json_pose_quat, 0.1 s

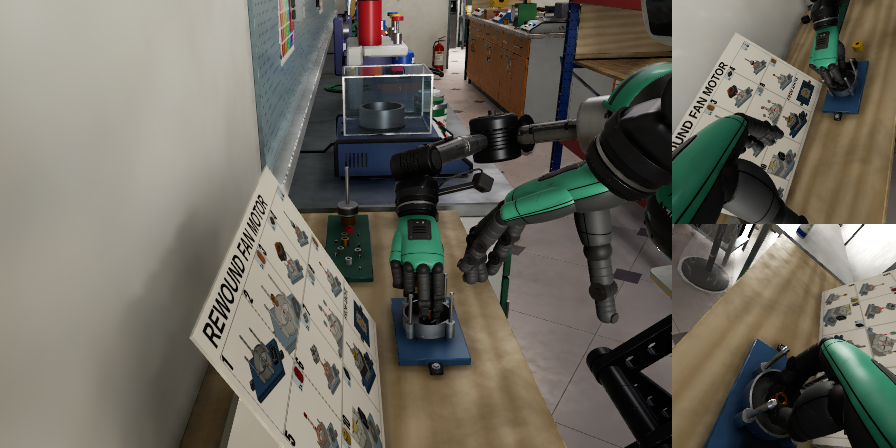R 463 -1 902, -2 7 -100, 8 100 6, 7, tips 16 34 124, 24 55 125, 6 57 125, -10 43 56, -22 42 51. L 400 282 1094, 1 -1 -100, -71 71 -1, 96, tips 15 12 123, 21 -106 124, 4 -106 125, -13 -107 122, -28 -104 102. Base. Camera 573 762 1363, 3 -92 -39, -100 -2 -3
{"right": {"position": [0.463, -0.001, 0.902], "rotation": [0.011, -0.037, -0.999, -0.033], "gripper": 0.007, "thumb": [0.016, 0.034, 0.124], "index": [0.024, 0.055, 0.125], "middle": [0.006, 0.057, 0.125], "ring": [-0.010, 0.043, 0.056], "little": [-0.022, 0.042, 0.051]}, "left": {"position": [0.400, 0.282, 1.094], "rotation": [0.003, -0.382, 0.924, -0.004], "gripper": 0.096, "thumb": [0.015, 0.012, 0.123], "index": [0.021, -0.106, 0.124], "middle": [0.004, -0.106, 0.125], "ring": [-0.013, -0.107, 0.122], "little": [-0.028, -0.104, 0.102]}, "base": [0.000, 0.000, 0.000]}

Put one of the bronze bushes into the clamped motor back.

{"right": {"position": [0.464, -0.001, 0.899], "gripper": 0.000, "thumb": [0.016, 0.046, 0.120], "index": [0.023, 0.048, 0.123], "middle": [0.006, 0.053, 0.123], "little": [-0.021, 0.041, 0.052]}}
